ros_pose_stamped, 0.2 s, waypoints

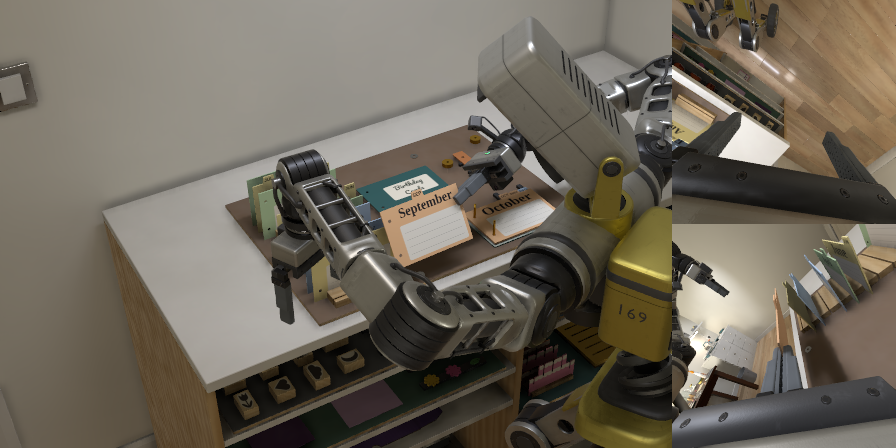R 354 -114 129, 18 95 -27, 78 -31 -55, 1. L 322 360 245, 0 0 -100, 0 100 0, 110. Base. Camera -407 1191 1172, 51 -63 -59, -80 -60 -5
right_pose: {position: {x: 0.3535, y: -0.1141, z: 0.1294}, orientation: {x: -0.739, y: -0.303, z: -0.327, w: 0.505}}
right_gripper: {position: 0.0010}
left_pose: {position: {x: 0.3225, y: 0.3598, z: 0.2449}, orientation: {x: 0.000, y: 1.000, z: 0.000, w: 0.000}}
left_gripper: {position: 0.1100}
base: {forward: 0.0000, left: 0.0000, turn_left: 0.000}

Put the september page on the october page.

right_pose: {position: {x: 0.3445, y: -0.1509, z: 0.1246}, orientation: {x: -0.747, y: -0.258, z: -0.278, w: 0.546}}
right_gripper: {position: 0.0000}
left_pose: {position: {x: 0.3225, y: 0.3599, z: 0.2449}, orientation: {x: 0.000, y: 1.000, z: 0.000, w: 0.000}}
